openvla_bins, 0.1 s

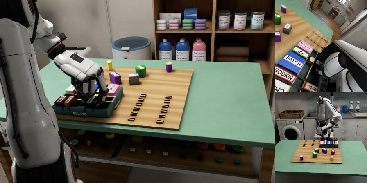R -163 28 1021, 9 88 46, 96 5 -28, 24, tips 21 42 176, 34 86 178, 8 87 177, -15 61 79, -31 59 73. Base. Camera 559, -8 -88 -47

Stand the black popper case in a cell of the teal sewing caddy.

128 123 125 128 128 128 55 128 126 128 128 131 128 128 130 128 128 127 129 128 128 129 128 128 128
